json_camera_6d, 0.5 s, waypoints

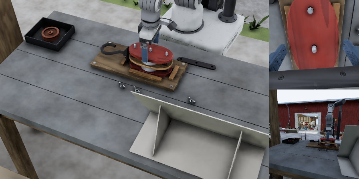R 62 -156 1501, 3 68 73, -39 69 -62, 108. Base. Camera 1932, -4 -68 -73
{"arm": {"position": [0.062, -0.156, 1.501], "rotation": [0.922, 0.264, -0.283, -0.386, 0.685, -0.618], "gripper": 0.108}, "base": [0.000, 0.000, 0.000]}

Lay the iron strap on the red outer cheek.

{"arm": {"position": [0.125, -0.193, 1.471], "rotation": [0.922, 0.265, -0.282, -0.386, 0.684, -0.619], "gripper": 0.054}, "base": [0.000, 0.000, 0.000]}
